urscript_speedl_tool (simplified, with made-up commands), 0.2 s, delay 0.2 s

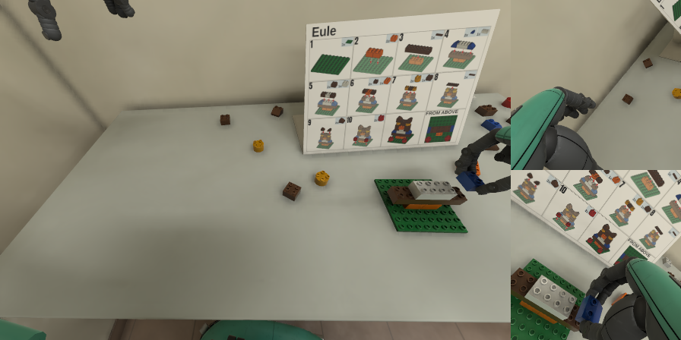R 376 283 201, 0 100 1, 3 -1 100, 25, tips 15 25 124, 24 65 125, 7 65 125, -10 43 56, -22 42 51. L -228 46 325, 1 100 0, -34 0 -94, 96, tips 15 12 123, 21 -106 124, 4 -106 125, -13 -107 122, -28 -104 102. Base. Head 11 33. Camera 379, -4 77 64, 100 6 0

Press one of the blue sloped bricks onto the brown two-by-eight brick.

right: speedl(in_tool([0.003, 0.000, 0.038, 0.03, 0.02, 0.03]), a=5)
right: rq_move(228)
right: set_thumb([0.000, 0.000, 0.000])
right: set_index([0.000, 0.000, 0.000])
right: set_middle([0.000, 0.000, 0.000])
right: set_ring([0.000, 0.000, 0.000])
right: set_little([0.000, 0.000, 0.000])
left: speedl(in_tool([0.000, 0.000, 0.000, 0.00, 0.00, 0.00]), a=5)
left: rq_move(0)
left: set_thumb([0.000, 0.000, 0.000])
left: set_index([0.000, 0.000, 0.000])
left: set_middle([0.000, 0.000, 0.000])
left: set_ring([0.000, 0.000, 0.000])
left: set_little([0.000, 0.000, 0.000])
set_base([0.000, 0.000, 0.00])
set_head([0.00, 0.00])
